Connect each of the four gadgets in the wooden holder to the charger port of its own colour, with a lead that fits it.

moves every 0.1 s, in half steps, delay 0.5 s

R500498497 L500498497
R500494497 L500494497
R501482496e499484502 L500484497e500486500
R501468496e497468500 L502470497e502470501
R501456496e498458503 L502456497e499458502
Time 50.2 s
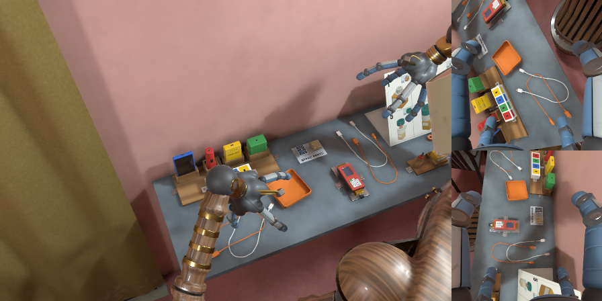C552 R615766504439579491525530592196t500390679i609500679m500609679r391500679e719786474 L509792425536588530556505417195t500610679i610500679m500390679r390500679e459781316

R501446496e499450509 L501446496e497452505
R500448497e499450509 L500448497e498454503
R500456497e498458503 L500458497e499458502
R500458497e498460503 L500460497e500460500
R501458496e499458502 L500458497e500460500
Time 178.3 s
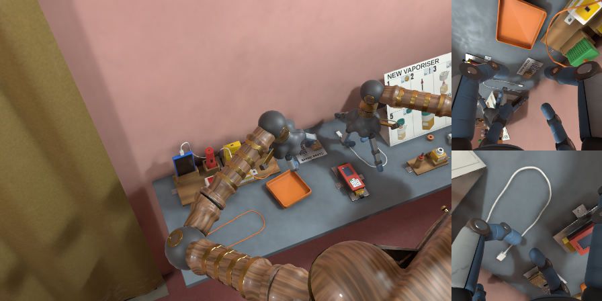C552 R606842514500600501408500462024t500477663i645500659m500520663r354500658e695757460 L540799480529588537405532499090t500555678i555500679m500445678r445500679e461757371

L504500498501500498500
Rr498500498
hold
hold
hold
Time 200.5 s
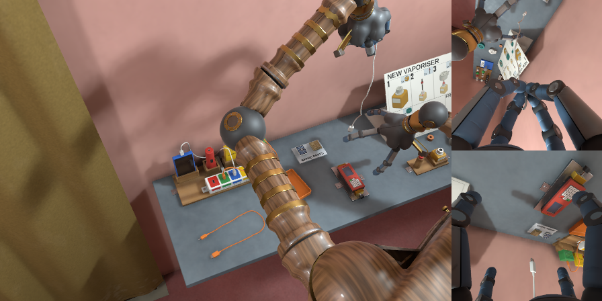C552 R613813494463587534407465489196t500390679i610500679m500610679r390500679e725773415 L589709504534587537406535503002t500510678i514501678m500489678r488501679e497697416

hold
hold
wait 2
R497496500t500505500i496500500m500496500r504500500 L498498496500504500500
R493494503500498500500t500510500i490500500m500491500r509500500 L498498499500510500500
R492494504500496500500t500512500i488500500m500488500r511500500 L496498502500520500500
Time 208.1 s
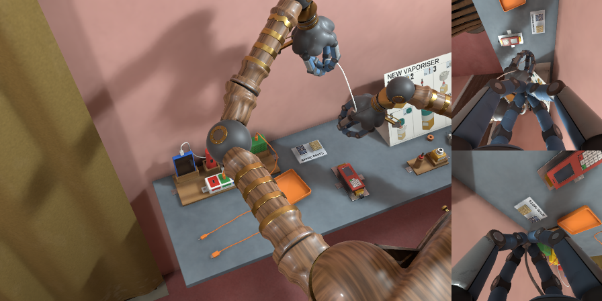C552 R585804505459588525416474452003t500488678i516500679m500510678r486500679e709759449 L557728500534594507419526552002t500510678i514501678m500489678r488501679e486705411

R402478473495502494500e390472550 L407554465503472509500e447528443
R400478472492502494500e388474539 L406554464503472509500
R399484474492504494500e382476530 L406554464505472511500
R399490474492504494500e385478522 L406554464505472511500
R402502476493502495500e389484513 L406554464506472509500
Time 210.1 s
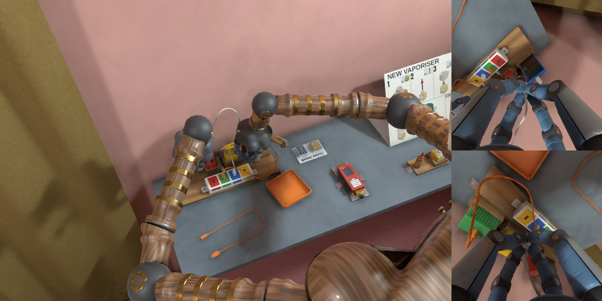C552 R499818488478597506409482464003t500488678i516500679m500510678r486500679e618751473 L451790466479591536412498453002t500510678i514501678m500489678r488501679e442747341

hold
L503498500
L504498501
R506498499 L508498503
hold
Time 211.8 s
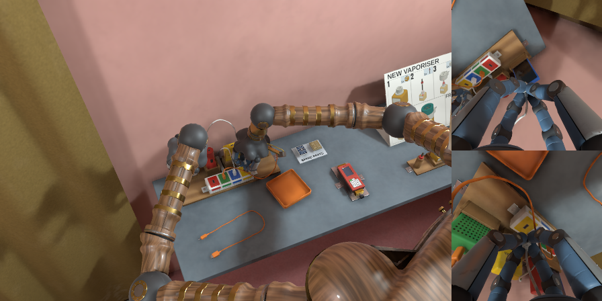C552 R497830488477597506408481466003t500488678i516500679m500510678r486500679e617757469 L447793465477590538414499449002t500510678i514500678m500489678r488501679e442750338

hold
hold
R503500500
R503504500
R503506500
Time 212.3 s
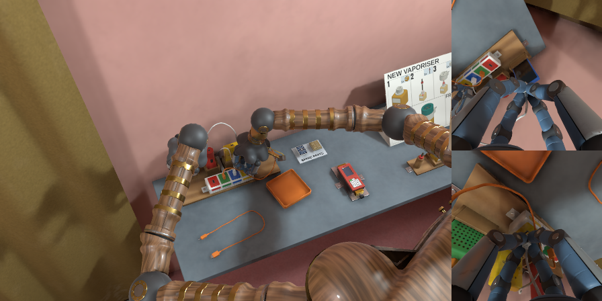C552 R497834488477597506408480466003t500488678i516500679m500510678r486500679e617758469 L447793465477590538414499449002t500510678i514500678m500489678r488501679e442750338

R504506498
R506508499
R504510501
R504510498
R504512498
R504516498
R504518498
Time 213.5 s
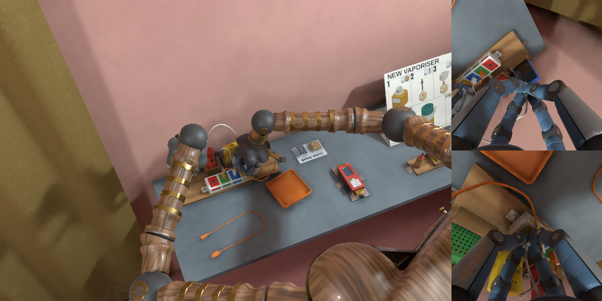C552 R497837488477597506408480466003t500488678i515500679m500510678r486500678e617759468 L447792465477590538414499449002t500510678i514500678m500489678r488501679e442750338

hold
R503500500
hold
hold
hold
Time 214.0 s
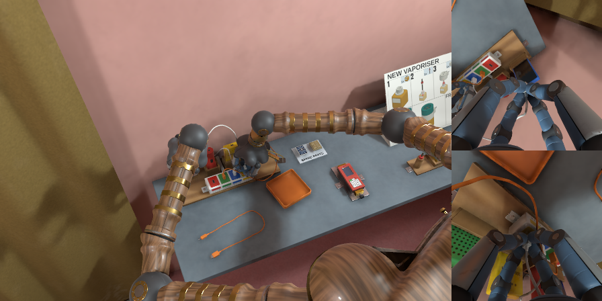C552 R497838489476597506408480466003t500488678i515501678m500510678r486501678e617760467 L447792465477590538414499449002t500510678i514500678m500489678r488501679e443750338

hold
hold
hold
R507502497t500518488i470499480m500473481r530499480
Rt500509494i482499489m500486490r517499489
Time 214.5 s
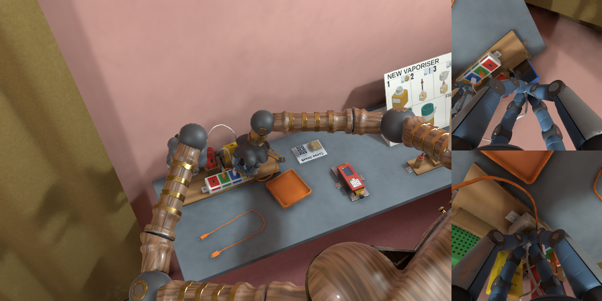C552 R497838489477597506408480466003t500488678i515501679m500510678r486501679e617760468 L447793466477590538414499449002t500510678i514500678m500489678r488501679e442750338

Rt500497499i498499497m500502498r501499497
Rt500492501i505499500m500509501r494499500
Rt500492502m500510502r494499501
Rt500492502i505499501m500509502r494499501
Rt500493502m500507501r498500500
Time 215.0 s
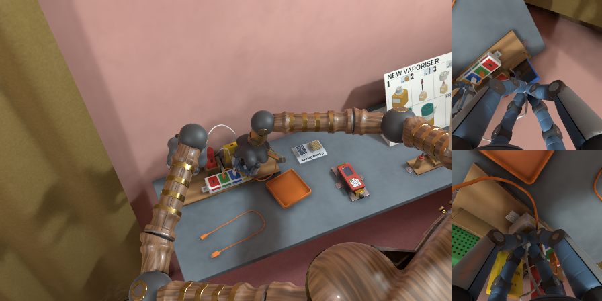C552 R497838489477597506408480466003t500488678i515501679m500511678r486501679e617760468 L447793465477590538414499449002t500510678i514500678m500489678r488501679e442750338

Rt500493502m500506501
Rt500495502m500504501 L504498501501498498500
Rt500502500i493500497m500494498r508500497 L511498505501492496500
R504494498t500509496i484500492m500485493r516500491 L516498511500484493500
R507478497t500515491i476500485m500477486r524500485 L525496517501476491500
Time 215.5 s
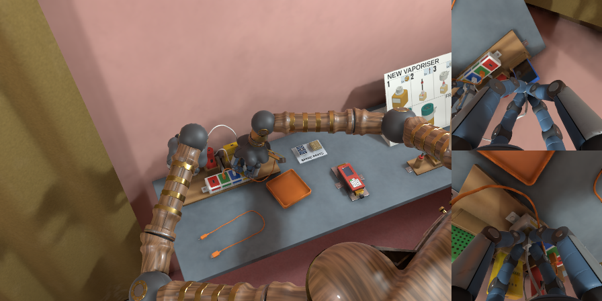C552 R498838488477597506408480466018t500482677i520500678m500519678r479500679e617760468 L447792465477590538414499449002t500510678i514500678m500489678r488501679e442750338

R508458499t500511493i482500488m500482489r520500487 L530494521502470490500
R511440498t500500499i492500495m500494496r510501494 L537492523503466485500
R512420496t500490504i505500501m499508502r496501500 L539490525503462485500
R516412494t500486506i513501505m500514505r486501505e505464521 L541492526503460485500
R521410490t500488505m500514505r486500505e511460522 L538494529503460485500
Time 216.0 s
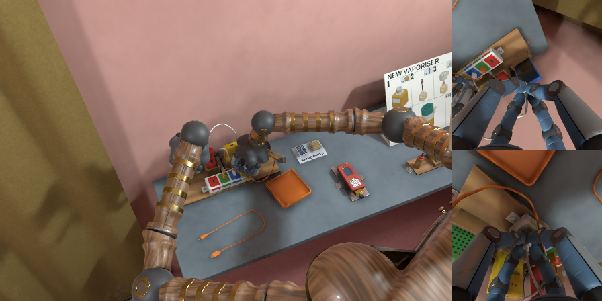C552 R498837488477597506408481466007t500487675i515500676m500514675r484499677e617760468 L449793467478590536419503442002t500510678i514501678m500489678r488501679e444751341

R530410485m500508503r492500503e517466521 L537496531502458487500
R538406480t500499501e527470521 L538496529502458487500
R547404474e531468522 L538496529504460488500
R559406475501500498500t500495500i506500500m500506500r494500500 L537494528504460488500
R572412484504500498500t500489500i511500500m500511500r489500500 L539492527504458488500
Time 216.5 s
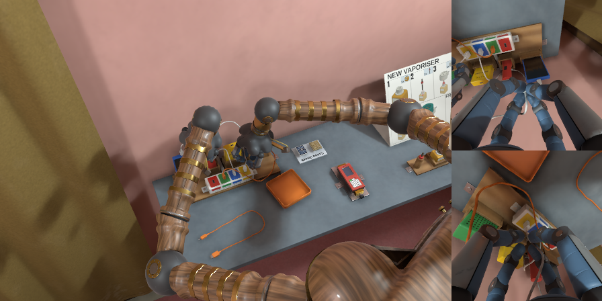C552 R501817487477597507408480466026t500477678i522500678m500522677r478500678e622752473 L459791475479593530449516416002t500510678i514500678m500489678r488501679e451754356

R584426495507500500500t500485500i516500500m500515500r485500500 L539494527504458488500e532494552
R593442506510502500500t500483500i518500500m500517500r483500500 L538496529502458490500
R601452516513502499500t500483500i518500501m500518501r482500501 L540502533502460490500
R604460521516502499500t500486500i515500501m500515501r485500501e590486504 L541514539501464491500
R606464523516502499500i509500500e592482501 L540524540502470494500
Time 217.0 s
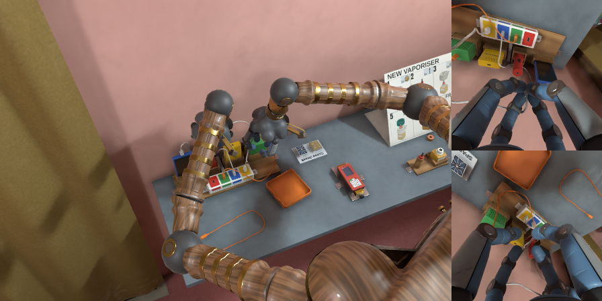C552 R513793482477597508408481466036t500472679i527500679m500528678r472500678e631746478 L468790482480595525485522404002t500510678i514501678m500489678r488501679e458756367

R605466524516502499500r495500500e592484494 L534532538501480496500
R599468522516502499500e588486488 L528536534502488497500
R588472517514502498500e580488487 L524538532503492500500
R570478512511502498500e562490487 L519536525501496498500
R548482509508502499500 L512526518
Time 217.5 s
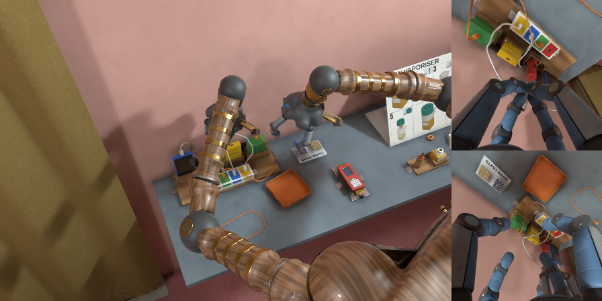C552 R543778487476594522408485465088t500446679i553500679m500553679r447500679e659741480 L480793493482597518526523406002t500510678i514500678m500489678r488501679e470756383

R527488507 L505516511
R509494501501500498500
R501498498 L500500497
hold
hold
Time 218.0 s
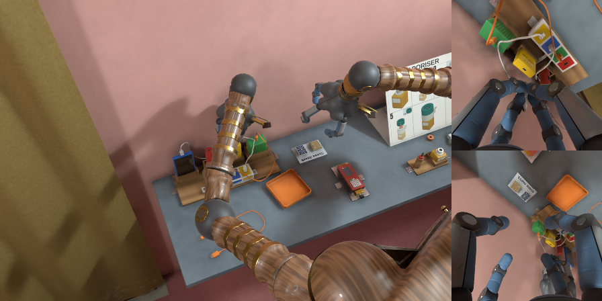C552 R564771492476591534407489465090t500445679i554500679m500554679r445500679e678738476 L486802502483597517534522408002t500510678i514500678m500489678r488501679e477756389

R501498496
hold
R499498494 L496498495
R496498495
L497498493
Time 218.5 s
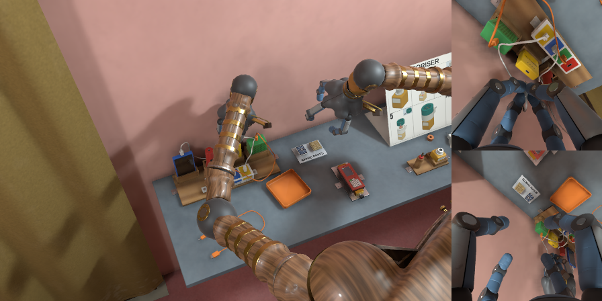C552 R566770493477591535407490465090t500445679i554500679m500554679r445500679e681737476 L487804503483597517533522408002t500510678i514500678m500489678r488501679e479756390

hold
hold
L499518502499500502500
L499538504499498502500
L499542502
L497534500
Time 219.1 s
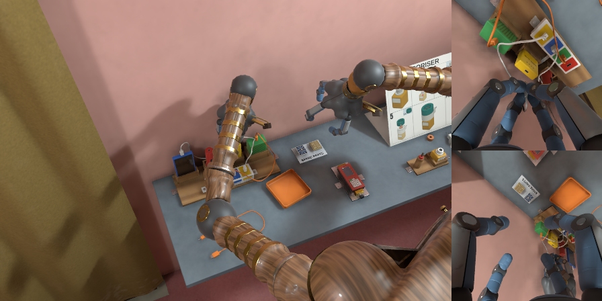C552 R566770493477591535407490465090t500445679i554500679m500554679r445500679e681737476 L487804502483597517533522408002t500510678i514500678m500489678r488501679e478757390

L498524499
L501514496
L501504496
hold
hold
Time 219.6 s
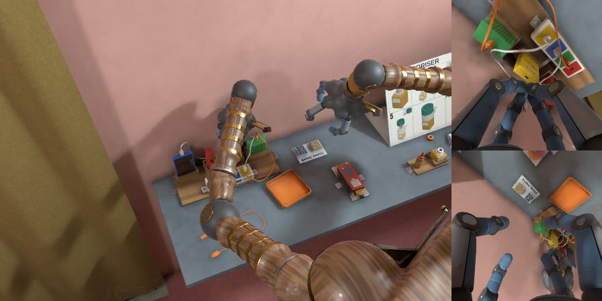C552 R566770493477591535407490465090t500445679i554500679m500554679r445500679e681737476 L486812504482597516534522408002t500510678i514500678m500489678r488501679e480758390

L500500497
L498504496
L498506496
L498508496
L501510496
L501510496499500502500
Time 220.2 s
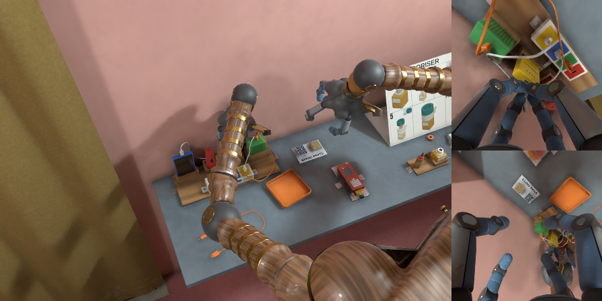C552 R566770493477591535407490465090t500445679i554500679m500554679r445500679e681737476 L486815504482597516534522409002t500510678i514500678m500489678r488501679e481760390

L500514497
L500518497e502496504
L500500497500500500500e504496505
hold
hold
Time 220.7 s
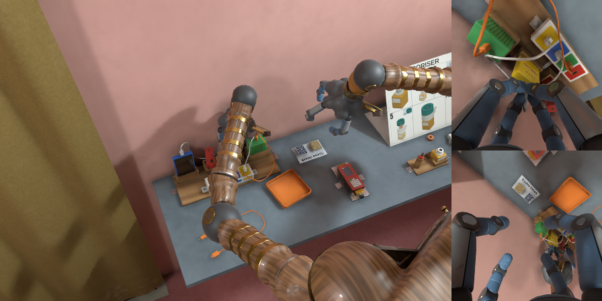C552 R566770492477591535407490465090t500445679i554500679m500554679r445500679e681737476 L486816504482597517534522409001t500510678i514500678m500489678r488501679e482760389

hold
hold
hold
L500498497t500483488i472500481m500528480r529499480
Lt500492495i487500493m500514492r514499492
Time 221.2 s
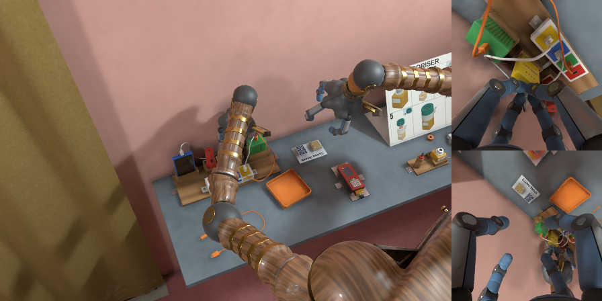C552 R566770493477591535407490465090t500445679i554500679m500554679r445500679e681737476 L486816504481597516534522408001t500510678i514500678m500489678r488501679e482760390

L502496497503500500500t500500499i500499500m500500501r500499500
Lt500501500i501500500m500499500r499500500
L501492496504500501500t500501499i501500499m500498499r499500499
L499486494506500502500t500501500i501500499m500498499r499500499
L499484494508500503500t500502499i502500499m500498499r498500499
L500486493508500503500t500502500i502500500m500498500r498500500
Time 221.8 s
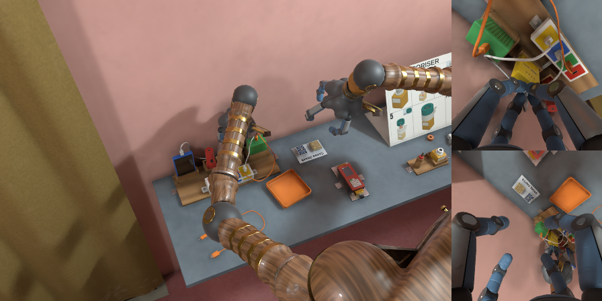C552 R566770493477591535407490465090t500445679i554500679m500554679r445500679e681737476 L486816504481597517534523409004t500512678i515501679m500488679r487501679e482761389

Lt500503500i501500500m500497500r497499500
Lt500503501i499500500
Lt500502501
Lt500497501i496500500m500504500r504499500
Li496500501m500504501
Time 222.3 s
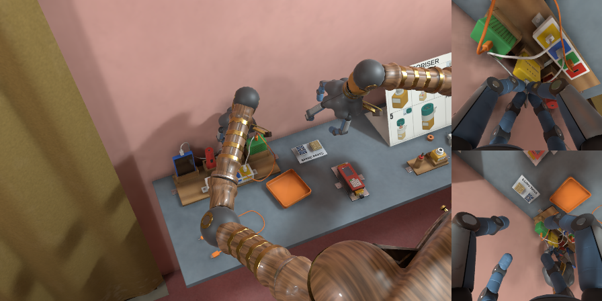C552 R566770493477591535407490465090t500445679i554500679m500554679r445500679e681737476 L486814504480595522533528410009t500514677i518500678m500485678r485501678e480762387

Lt500496500m500504500r504500500
Lt500495500i495500500m500505500r505500500
Li494500500m500500499r505500500
L500498497t500495500i494500500r501500500
Lt500494499i493500499m499500499r500500499
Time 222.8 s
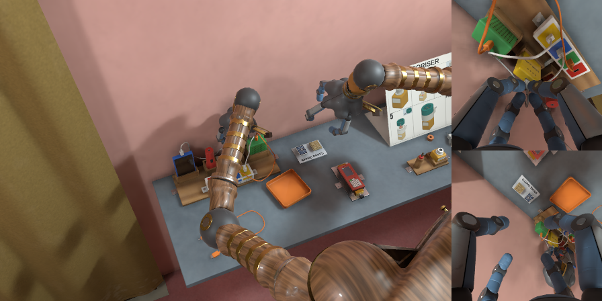C552 R566770493477591535407490465090t500445679i554500679m500554679r445500679e681737476 L487813503479595523533529410011t500515679i516500678m500485679r484500679e480763386

Lt500493499i493500500
Lt500492500i497501498m500501500
Lt500492498i490501495m500505498r507501497
Lt500492494i485501494m500510495r513501494
Lm500511495
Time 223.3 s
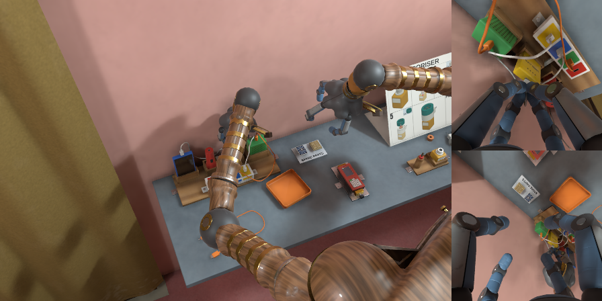C552 R566770493477591535407490465090t500445679i554500679m500554679r445500679e681737476 L487813503479595523533529410006t500511680i512500681m501485679r487500680e480763386

hold
Lt500494496
Li485501493
L497502498
L497502500
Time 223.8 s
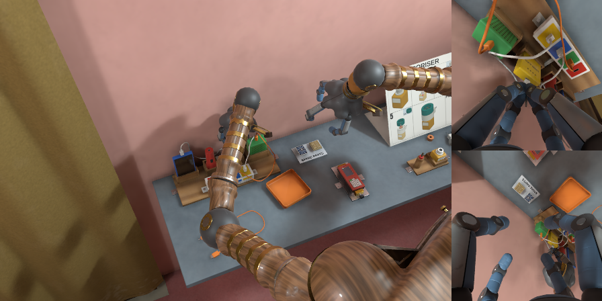C552 R566770493477591535407490465090t500445679i554500679m500554679r445500679e681737476 L487813503479595523533529410000t500505680i509499682m500486679r487500680e480763386

L498502503
L498504503
L497506500
L497510498
L498514496
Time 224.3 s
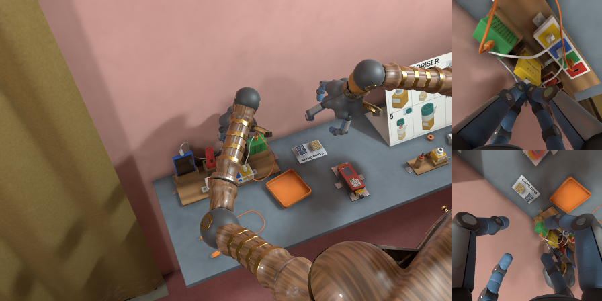C552 R566770493477591535407490465090t500445679i554500679m500554679r445500679e681737476 L487813504479595523533529410000t500506679i511498684m500487679r488500679e480763386

L499518494
L496522495
L496524495
L497528493
L497530493
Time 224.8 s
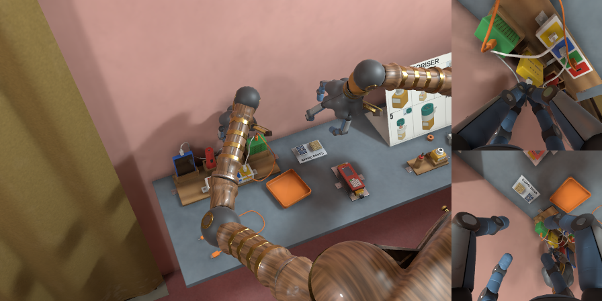C552 R566770493477591535407490465090t500445679i554500679m500554679r445500679e681737476 L487813505479595523533529410000t500505679i509499683m500486679r487500680e481762387

L496534495t500495497i484502492m500512494r512501494
L497500498500500500500t500494497i483502491m500513493r514501493
L498500496498500499500t500493497i481502491m500514493r515501493
Lt500495498i485501493m500511495r511500495
Lt500496498m500510495
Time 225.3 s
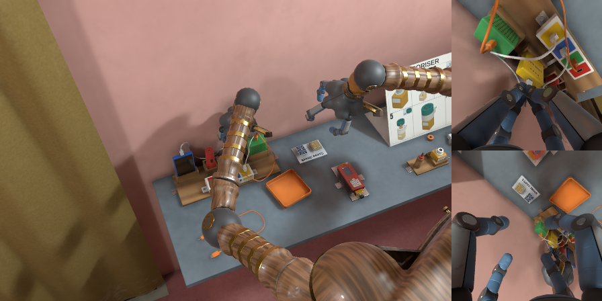C552 R566770492477591535407490465090t500445679i554500679m500554679r445500679e681737476 L487814505479595524533530410000t500503678i509498683m500485680r487499680e481763387

L497504493m500511494r511501494
hold
Lm500511494
L496502499500500503500t500501499i490502495m500507496r506501496
L494502501503500502500t500509500i502502497m499500498r499501498
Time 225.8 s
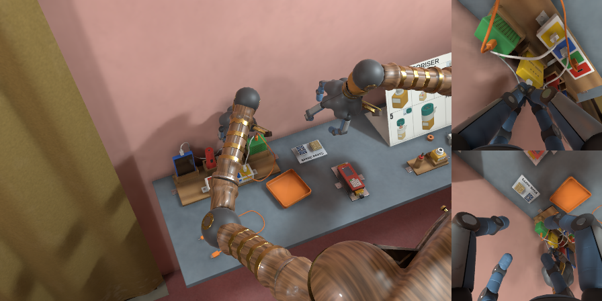C552 R566770493477591534407490465090t500445679i554500679m500554679r445500679e681737476 L487814505480595524533529410000t500503678i509498683m500486680r487499680e481763387

L496502499508498503500t500515502i508502496m500496499r494500499
L496500495508498503500t500514501i513501497m500495499r494499499
L498498496508500503500t500509500i510500496m499494500r494499500
L499494494t500502500i504500499m499494501r497500501
L503478492i499500500m499494502r499500501
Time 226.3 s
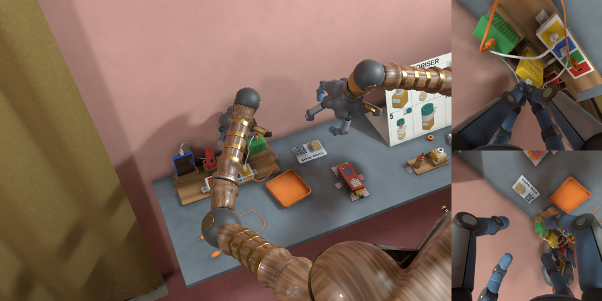C552 R566770493477591535407490465090t500445679i554500679m500554679r445500679e681737476 L486814505479595524533530411000t500505678i510499684m500486680r487500680e481763387

L507460490496500499500t500503500i503500500m500491501r496500500
L509448487500500500500t500505500i504500500r495500500
L508438481504500501500m500497500e486484500
L505426472e480480498
L501416460e478480497
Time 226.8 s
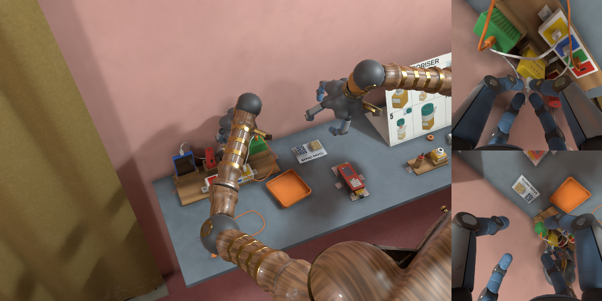C552 R566770492477591535407490465090t500445679i554500679m500554679r445500679e681737476 L486813505476593529533536413019t500520679i521500679m500481678r480500679e480766383

L490424434499502502500e470494477
L479440415498508503500e462504457
L479464417493526507500e460502453
L485482431486542512500e461494458
L491496447486550517500e465488466
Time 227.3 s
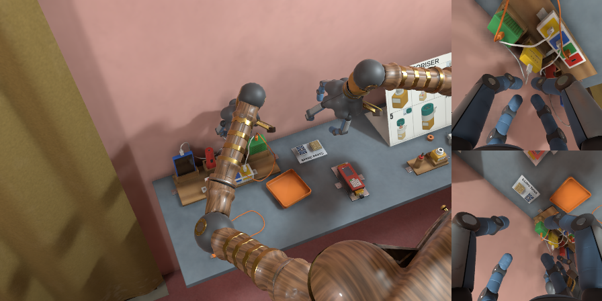C552 R566770493477591535407490465090t500445679i554500679m500554679r445500679e681737476 L488797500476592531532537413030t500525679i524500679m500475679r476500679e476763383

L496502461486552517500e467486470
L498504464485552514500e469482474
L496502463487552515500e471480472
L496502463487552515500e469480471
L497502462487552515500
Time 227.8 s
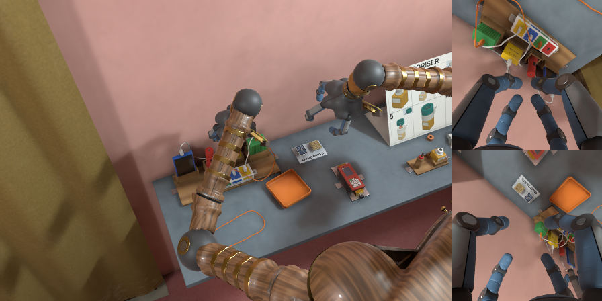C552 R566770492477591535407490465090t500445679i554500679m500554679r445500679e681737476 L484785481476592531508534406030t500525679i524500679m500475679r475500679e466763371

L497500462489550516500
L498502464489550516500
L498502464487552518500
L496502463487552518500
L498502464487550515500e472466473
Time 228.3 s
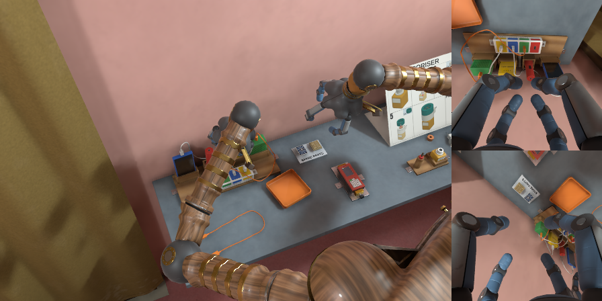C552 R566770493477591535407490465090t500445679i554500679m500554679r445500679e681737476 L483786472477592532456520412030t500525679i524500679m500475679r475500679e457758362

L498502464487550515500e472464471
L499500463489552516500e473466469
L497502462489552516500
L498502464489552516500
L498500464490552518500
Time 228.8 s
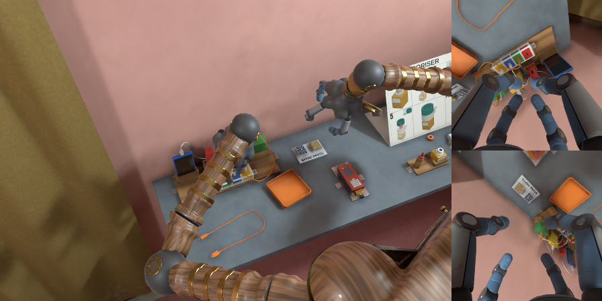C552 R566770492477591535407490465090t500445679i554500679m500554679r445500679e681737476 L482787462478592533417500444030t500525679i524500679m500475679r475500679e449753353

L498502464489550519500
L498502464487550518500
L498500464489552516500
L498500464490552518500
L499502463490550518500
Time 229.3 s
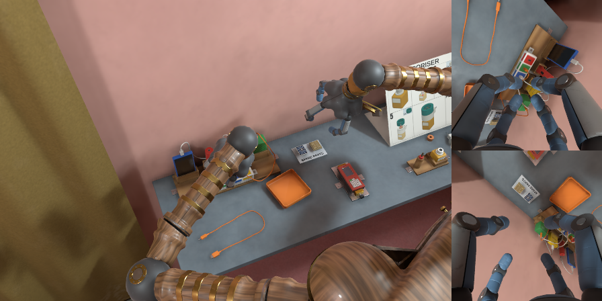C552 R566770492477591535407490465090t500445679i554500679m500554679r445500679e681737476 L482788453479592534402481491030t500525679i524500679m500475679r475500679e441743344

L498502464489550519500e482452473
L498502464489552519500
L498500464489552519500
L500502466490550518500
L501502464490550518500
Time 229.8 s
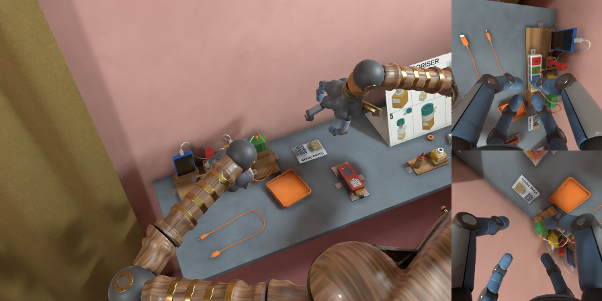C552 R566770492477591535407490465090t500445679i554500679m500554679r445500679e681737476 L481789443480591536415465541030t500525679i524500679m500475679r475500679e435733334

L499502463489550519500
L498500464489550519500
L500500468491546516500
L499500473493540514500
L499502480493528510500
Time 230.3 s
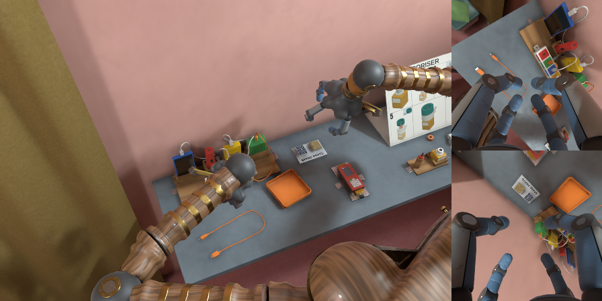C552 R566770492477591535407490465090t500445679i554500679m500554679r445500679e681737476 L480790434480591537453458578030t500525679i524500679m500475679r475500679e431720326

L502500487495518507500
hold
L500498497500502500500
hold
hold
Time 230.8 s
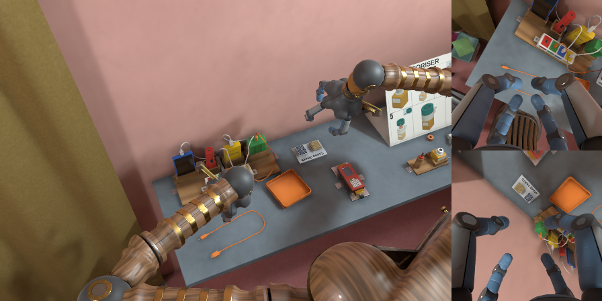C552 R566770492477591535407490465090t500445679i554500679m500554679r445500679e681737476 L480790425481591537499462592030t500525679i524500679m500475679r475500679e430706319

hold
hold
L503500500
L504500501
hold
